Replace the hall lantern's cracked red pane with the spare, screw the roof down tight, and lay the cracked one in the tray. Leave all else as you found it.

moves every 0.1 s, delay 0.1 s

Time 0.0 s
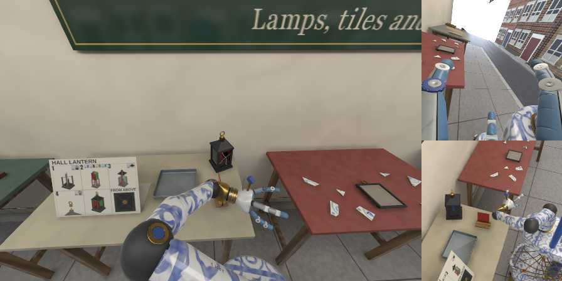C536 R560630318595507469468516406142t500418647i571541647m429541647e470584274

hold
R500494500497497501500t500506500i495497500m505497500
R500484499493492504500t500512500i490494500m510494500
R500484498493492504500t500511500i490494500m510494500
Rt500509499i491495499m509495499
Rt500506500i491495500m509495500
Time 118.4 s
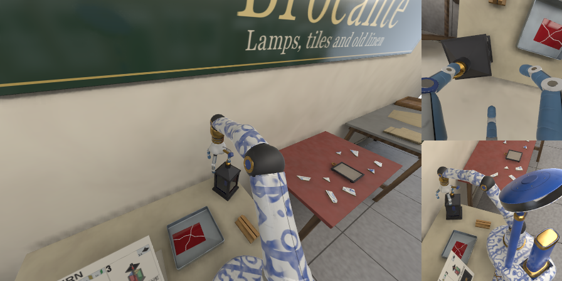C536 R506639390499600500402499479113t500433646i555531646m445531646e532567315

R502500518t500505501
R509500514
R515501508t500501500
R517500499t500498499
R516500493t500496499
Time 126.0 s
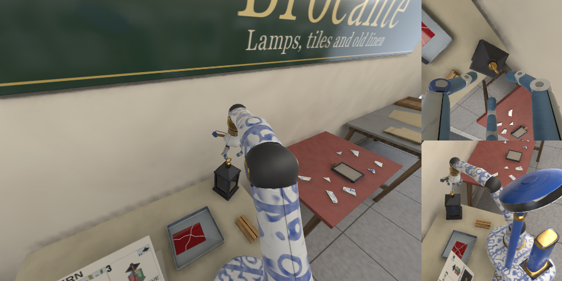C536 R525621389499598522566485573059t500462647i533519647m468519647e529550295

R502489487510491500500
R502491490507493499500
R501495494504496499500
R500498498
hold
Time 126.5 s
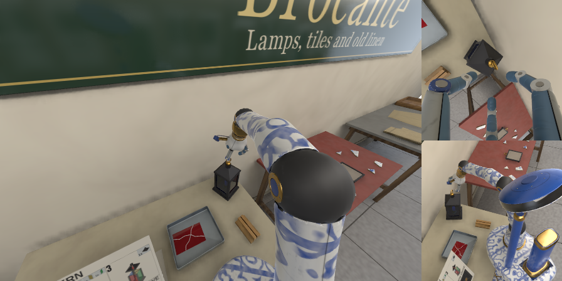C536 R526615383495593537554471579060t500462647i533519647m468519647e534542280

hold
hold
R500500500
hold
hold
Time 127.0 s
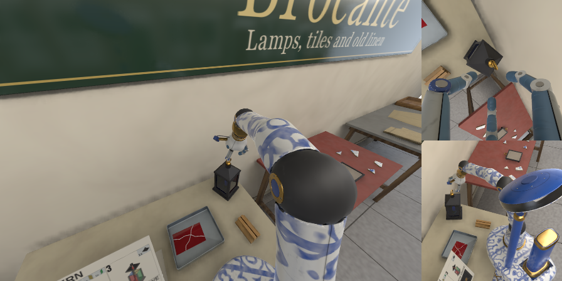C536 R526615383495593537554471579060t500462647i533519647m468519647e534542280

hold
hold
hold
hold
hold
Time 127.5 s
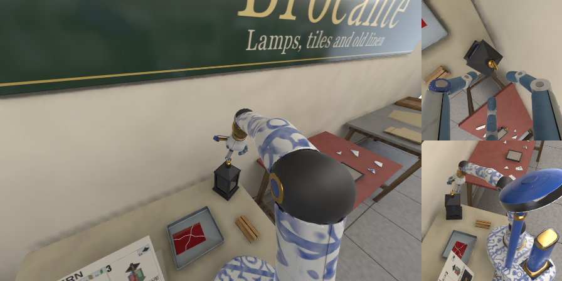C536 R526615383495593537554471579060t500462647i533519647m468519647e534542280

done
